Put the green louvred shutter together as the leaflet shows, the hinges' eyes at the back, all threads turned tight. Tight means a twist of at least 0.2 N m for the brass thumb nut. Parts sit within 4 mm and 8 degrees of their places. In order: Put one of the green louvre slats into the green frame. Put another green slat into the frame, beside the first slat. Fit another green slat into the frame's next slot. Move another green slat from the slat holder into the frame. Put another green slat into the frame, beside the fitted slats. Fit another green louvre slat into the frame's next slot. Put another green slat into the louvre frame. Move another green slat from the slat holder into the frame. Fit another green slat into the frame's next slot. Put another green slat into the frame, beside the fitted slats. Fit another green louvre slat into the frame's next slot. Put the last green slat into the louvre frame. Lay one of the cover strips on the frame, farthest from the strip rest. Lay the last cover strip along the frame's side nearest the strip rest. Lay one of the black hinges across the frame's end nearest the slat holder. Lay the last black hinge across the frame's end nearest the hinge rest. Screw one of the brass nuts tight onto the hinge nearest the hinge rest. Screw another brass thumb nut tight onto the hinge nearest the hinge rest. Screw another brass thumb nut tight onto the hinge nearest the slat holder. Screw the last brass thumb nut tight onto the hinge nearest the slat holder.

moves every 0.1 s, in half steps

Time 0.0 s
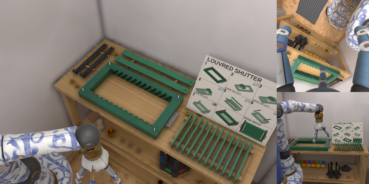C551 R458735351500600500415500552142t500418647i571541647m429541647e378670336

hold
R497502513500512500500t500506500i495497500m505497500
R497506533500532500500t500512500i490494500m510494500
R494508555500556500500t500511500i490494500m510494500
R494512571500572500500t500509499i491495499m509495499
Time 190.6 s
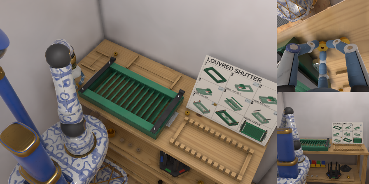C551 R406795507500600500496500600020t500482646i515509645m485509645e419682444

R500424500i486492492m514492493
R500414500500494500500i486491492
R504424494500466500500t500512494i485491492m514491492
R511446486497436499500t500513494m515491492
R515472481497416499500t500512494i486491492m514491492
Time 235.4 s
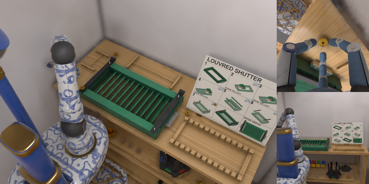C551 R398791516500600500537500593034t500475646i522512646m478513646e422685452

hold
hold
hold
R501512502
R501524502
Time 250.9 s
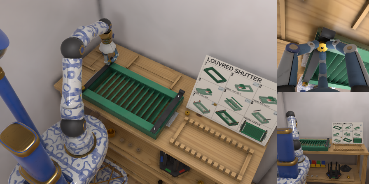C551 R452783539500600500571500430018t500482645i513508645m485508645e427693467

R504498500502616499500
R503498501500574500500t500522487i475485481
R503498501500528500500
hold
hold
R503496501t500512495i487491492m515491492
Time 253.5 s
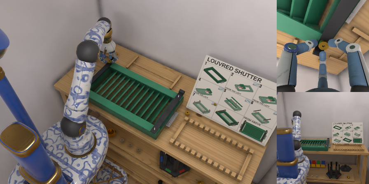C551 R453781539500600500414500552029t500478646i519511646m480511647e444694462

R500500500500378500500
R500500500500378500500
R500500500500378500500
R500506500500378500500
R500510500500386500500
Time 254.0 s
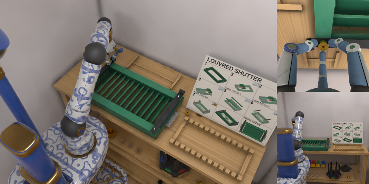C551 R453782539500600500416500446029t500478646i519511646m480511647e451696461

R500508500502426499500t500499501
Rt500496501
R498504501500496500500t500495502
hold
R501502502t500498502i499499500m502499500
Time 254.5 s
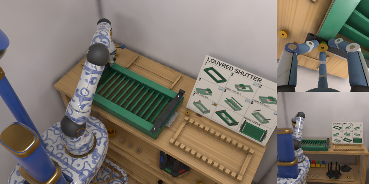C551 R453783539500600500438500421027t500480645i519511646m480511647e454697461

Rt500502501i497498500m504498500
Rt500502501m504498500
Rt500499500i499500500m501500499
Rt500509495i488493493m514492492
Rt500518490i476486484m525485483
Rt500521488i474485481m528483480
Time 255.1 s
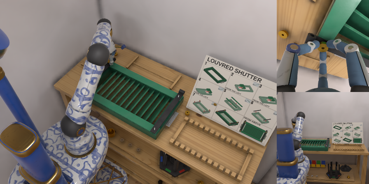C551 R453783539500600500438500421019t500483645i515509645m484510645e454697461

Rt500519490i476486484m526484482
R500498500500508500500t500522487i474484481m528482479
R500498500500550500500
R502498499500596500500t500519489i477486484m525483482
R502498499500618500500t500515492i481488488m519485487
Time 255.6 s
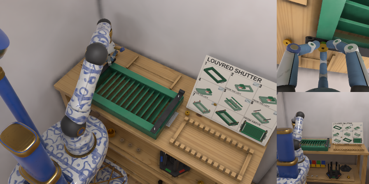C551 R453783539500600500415500448018t500484645i515509644m485510645e451696461

R502498499500622500500t500518491i478487486m522483485
R503498501500622500500t500520488i475485482m525481481
R503498501500622500500t500521487i474484481m527481479
R503498501500622500500t500521488m526481480
R503498501500624500500i474485482
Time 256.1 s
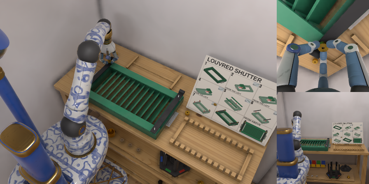C551 R453783539500600500415500553018t500484644i515509645m486510645e444694463

R503498501500624500500m525481481
R503498501501622502500
R504498500501622502500m523480481
R504500498500622500500t500520488i474487482m521480482
R502498499498624501500t500520489i474487483m520480483
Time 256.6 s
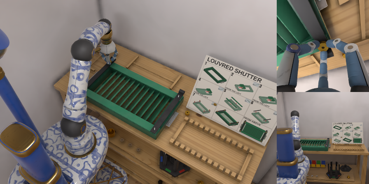C551 R452783539500600500511500599018t500483645i516508645m487510645e438693464

R503498501500624500500
R504498500500622500500
R504498498500622500500t500520489i476487484m521482484
R504498498500622500500i476488484
R504498498500622500500
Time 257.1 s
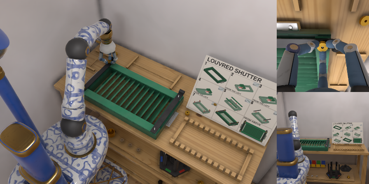C551 R452783539500600500594500533018t500482645i515508645m485508645e432693466

R504498498500622500500i477488485m520483484
R504498498499624498500
R502500499499624498500
R502498499500622500500i479489486
R504498498500622500500
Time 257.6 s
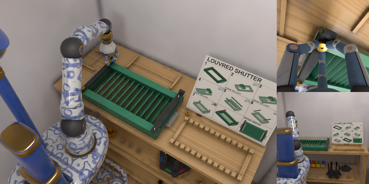C551 R453783539500600500578500438019t500482645i513508644m484507645e426693467

R502498499500614500500t500521488i481487487m523484484
R502498499499572498500e492500502
R502498499499528498500
Rt500519490i485486489m522486486
Rt500521488i483485487m525485483
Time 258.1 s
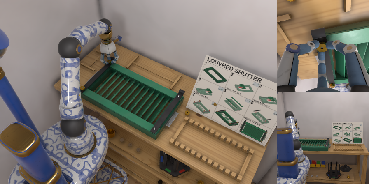C551 R453783539500600500523500403019t500482645i513509644m483506646e424694468

Rt500517491i486488490m520488487
R503496501t500506497i495496497m507496496
R503494501500490500500t500499500i500501500m499500500
R502490499500450500500t500499500i501501500m499500500
R500488500500404500500t500499500i501500500
R500492500500382500500
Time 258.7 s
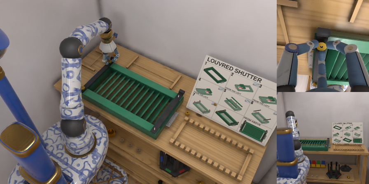C551 R453781539500600500555500417023t500480645i514510645m480507646e426693467

R500498500500376500500i501500500
R499500498500376500500
R499500498500378500500t500499500i503501500m499502500
R500500500500378500500
R500500500500378500500
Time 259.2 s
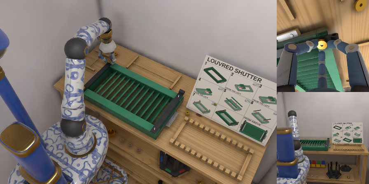C551 R453781539500600500597500525026t500479645i516511645m480509646e432692465

R498498501500378500500
R498498501500378500500
R500500500500378500500i501500501m500501500
R500500500500378500500t500499501i502501501m500502500
R500500500500378500500t500498501i502501501
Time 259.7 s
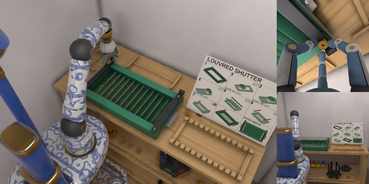C551 R453781539500600501531499595027t500479646i518511645m480510646e437693463

R500500500499378498500i502501501
R500500500499378498500
R499498498500378500500
R500498500500378500500
R500500500500378500500
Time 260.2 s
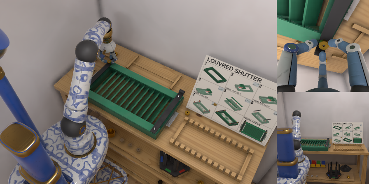C551 R453781539500600501421500561030t500477646i519512646m480511646e443693462

R498500501499378498500
R500500500499378498500
R500500500500378500500
R500502500500378500500
R499506498500376500500
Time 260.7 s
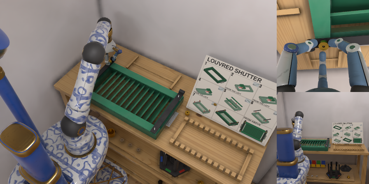C551 R453781539500600500411500455030t500477646i519512646m480511646e449695461

R497510499500384500500
R500508500500428500500
R501504502500474500500t500497501
hold
Rt500495502
Rt500499502i498498501m502500501
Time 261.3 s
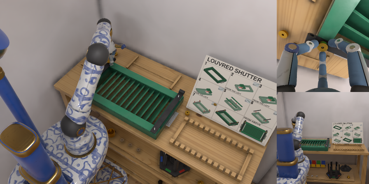C551 R453782539500600500438500421028t500480645i519512646m480511646e453697461

Rt500502501i496497500m504499500
Rt500502501m504498500
Rt500501499i496498498m503498498
R500500500500500500500t500508496i488493494m511493494
Rt500514493i481489489m519489489
Rt500516492i478487486m522487487
Rt500511495i485490491m515490492
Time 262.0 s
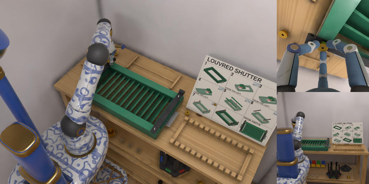C551 R453783539500600500438500421019t500483645i515509646m484510645e453697461

R500500500500508500500i486491492
R500500500500550500500t500510495m513491493
R500500500500596500500i486492492
R503500501500618500500t500511495i486491492m514490492
R503500501500622500500t500513494i483490490m515489491
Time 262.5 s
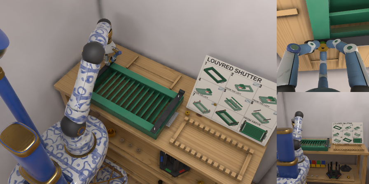C551 R453783539500600500405500468019t500483645i515509646m484510645e449696462

R503500501500622500500t500514493i481489488m517487489
R503500501500622500500t500515492i480488487m518486488
R503500501500622500500
R503500501500622500500m517486489
R503498501500622500500
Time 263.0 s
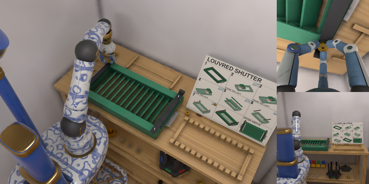C551 R452783539500600500438500578019t500483645i515509646m485510645e442694463

R503498501500624500500
R504500500500624500500
R504500500500622500500
R504500500500622500500m515486489
R504500500500622500500
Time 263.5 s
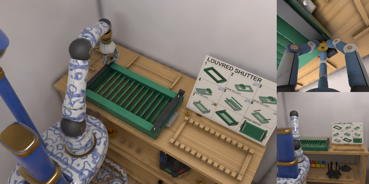C551 R452783539500600500533500594019t500483645i516508646m486510645e436693464

R504498498500624500500
R504498498500624500500
R504500498500622500500t500518490i478489486m517485488
R504498498500622500500
R504498498500622500500
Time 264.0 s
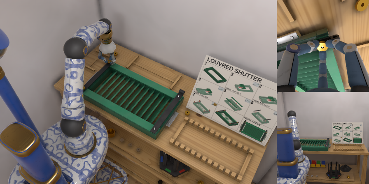C551 R452783539499600500600501500019t500482646i515507645m485509645e431693466

R504500498499622498500t500519490i478489486m518485487
R504500498499624498500
R504500498500624500500t500521489m519485487
R504498498500622500500
R502498499500614500500t500520489m521486486
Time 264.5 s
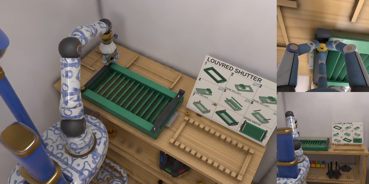C551 R453783539500600500544500410019t500482646i513509645m483507645e425693468

R502498499500574500500i481487487m521487486
Ri483486487
hold
hold
R503496501t500510495i491493494m511493494
R503494501499492498500t500501500i499500500m501500500
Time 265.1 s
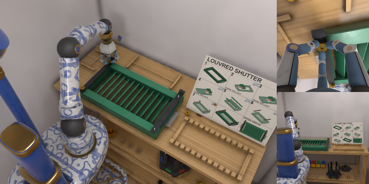C551 R453783539500600500524500403020t500482645i513509645m482508646e423694468

R502490499499450498500t500499500i501500500m499500500
R502488499500404500500t500498500i501500500m499500500
R500492500500380500500i502500499m500501499
R498498501500376500500
R497500499500378500500i502501500
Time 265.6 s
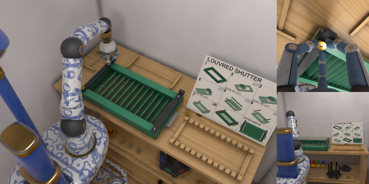C551 R453781540500600500591500459024t500480646i515510644m481509645e427693466

R499498498500378500500t500499500i503502501m499502500
R500498500500378500500t500498501i504502502m499502501
R500500500500378500500
R500500500500378500500
R500500500500378500500t500499500m500501500
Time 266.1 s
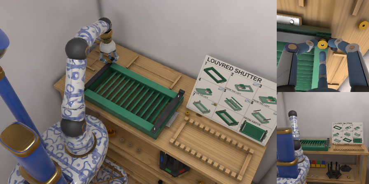C551 R453781539500600501577500564029t500478647i519512646m480511646e433692465

R500500500500378500500i501500500m500501500
R500500500499378498500
R500498500499378498500
R500498500498378501500
R498500501498378501500
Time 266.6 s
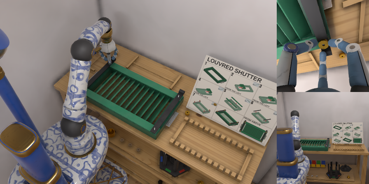C551 R453781539500600500476500597030t500477646i520511646m480512646e438693463

R500500500500378500500
R500500500500376500500
R500500500500376500500
R498500501500378500500
R499500498500378500500e530508493
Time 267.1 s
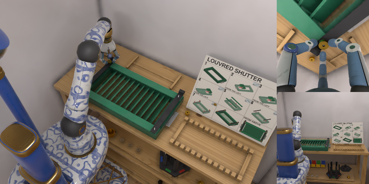C551 R453781539500600500402500520030t500477646i520511646m480512646e444694462

R499500498500378500500
R500502500500378500500
R498506501500378500500
R500512500500386500500
R500510500502428499500
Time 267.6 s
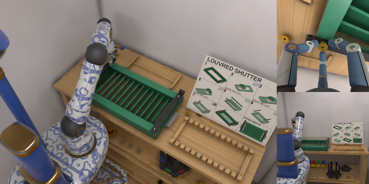C551 R453783539500600500434500425028t500480645i520511646m480512646e452697461

hold
R501502502500496500500t500495502
R501502502t500494502
hold
Rt500498502i498499500m502499500
Rt500501502i496498500m504498500
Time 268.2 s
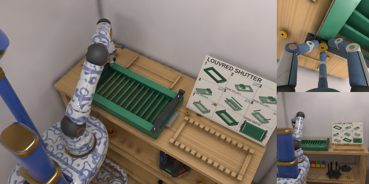C551 R453783539500600500439500421026t500481645i519511646m481511646e453697461

Rt500502501
Rt500501500i497498499m503498499
Rt500508496i488493493m513492493
Rt500516491i479487486m522487486
Rt500516491i479487486m522487486
Rt500516491i479487486m521486486
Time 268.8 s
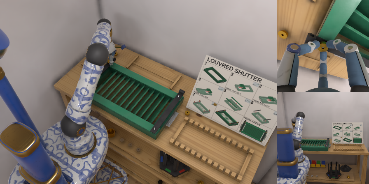C551 R453783539500600500438500421019t500484645i515509645m485510645e453697461

R500498500500508500500t500517490i478486485m522485484
R500498500500546500500t500518490i477486484m523484484
R502498499500588500500t500519489i476485483m524483483
R502498499500610500500t500520489i475485482m524483482
R502498499500614500500
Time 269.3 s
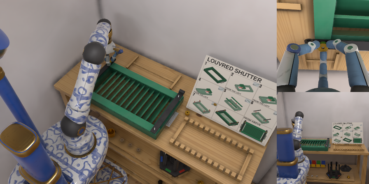C551 R453783539500600500407500464019t500484645i515509645m485510645e449696462

R503498501500614500500
R503498501500614500500
R503498501500614500500
R503498501500612500500
R503498501500612500500t500519489m523482483
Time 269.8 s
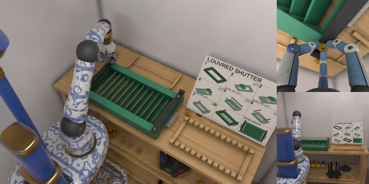C551 R452783539500600500421500562018t500484645i515509645m485510645e443694463

R503498501500614500500
R503498501500614500500
R504500500500614500500i475486483m519480484
R504500498500614500500
R504500498500614500500t500521488i473487482m519480484
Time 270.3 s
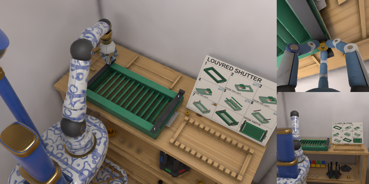C551 R452783539500600500513500599018t500483645i516508645m487510644e437693464

R504498498500614500500m520480484
R504498498500614500500t500522487
R504498498500614500500m520480483
R504498498500614500500i474486482
R504498498500614500500
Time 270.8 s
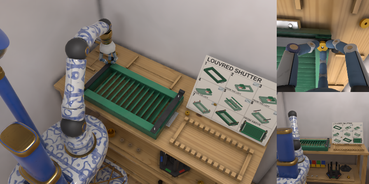C551 R452783540500600500592500539018t500482645i515508645m486509644e432693466

R504498498500614500500
R504500498500614500500
R504500498500614500500
R502500499500614500500m521480483
R502500499500606500500
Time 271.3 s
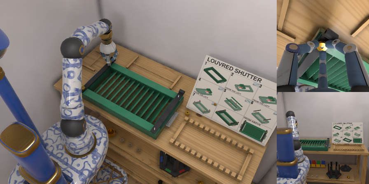C551 R453783539500600500580500440018t500481645i514507644m485508645e427693467

R502500499500568500500t500525486m522480482
hold
R503500501499504498500
Rt500524486i477486483m521479482
hold
